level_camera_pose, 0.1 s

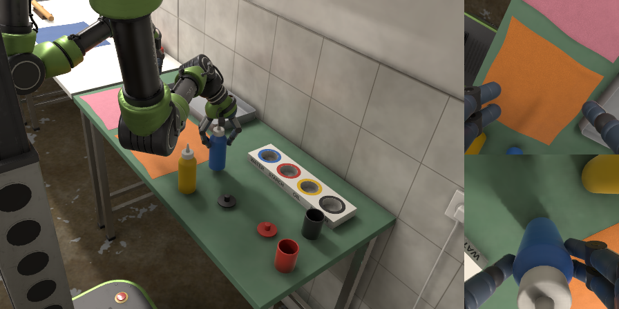R 15 728 1047, 0 100 0, -99 0 -13, 44, tips 0 -31 145, 12 29 146, -12 30 147. L -212 623 1229, 0 100 0, 46 0 89, 77, tips 0 48 146, 12 -47 147, -12 -47 147. Base. Camera 845, 5 59 80, 100 -8 0
R504682512500600500401500487044t500500500i500500500m500500500 L447656557500600500546500589077t500500500i500500500m500500500 B500500500

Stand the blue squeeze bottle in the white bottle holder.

R518675516500600500401500487029t500513497i500490498m500489498 L447656557500600500546500589078
